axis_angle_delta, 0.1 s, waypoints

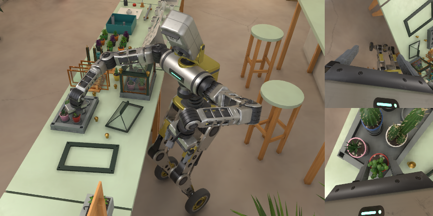R 541 -362 75, 0 -35 -94, -100 0 0, 50. L 419 375 382, 0 -26 -97, 0 -97 26, 110. Base. Camera 994 979 1315, -48 -58 -66, -79 61 4

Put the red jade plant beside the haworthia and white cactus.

right position: 0.0 0.1 -0.2; gripper: 4.0
left position: 0.0 0.0 0.0; rotation: 0.96 -0.06 0.27 0.3
base: 0.0 0.0 0.0
